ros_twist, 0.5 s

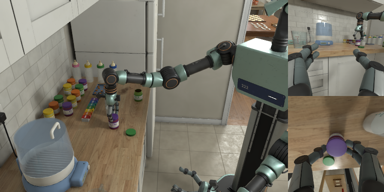R 618 -515 982, 1 0 -100, -76 -65 -1, 46, tips 0 -31 145, 12 31 146, -12 31 146. L 633 -15 946, 46 -85 26, -88 -48 -2, 89, tips 0 54 145, 12 -52 147, -12 -52 146. Camera 1188 428 1753, -55 -66 -51, -77 64 0

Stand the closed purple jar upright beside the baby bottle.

right_twist: {linear: {x: 0.000, y: 0.001, z: -0.001}, angular: {x: 0.00, y: 0.00, z: 0.00}}
right_gripper: {position: 0.066}
right_thumb: {thumb_x: 0.000, thumb_y: -0.029, thumb_z: 0.001}
right_index: {index_x: 0.000, index_y: 0.023, index_z: 0.000}
right_middle: {middle_x: 0.000, middle_y: 0.021, middle_z: 0.000}
left_twist: {linear: {x: 0.000, y: 0.000, z: 0.000}, angular: {x: 0.00, y: 0.00, z: 0.00}}
left_gripper: {position: 0.089}
left_thumb: {thumb_x: 0.000, thumb_y: 0.000, thumb_z: 0.000}
left_index: {index_x: 0.000, index_y: 0.000, index_z: 0.000}
left_middle: {middle_x: 0.000, middle_y: 0.000, middle_z: 0.000}
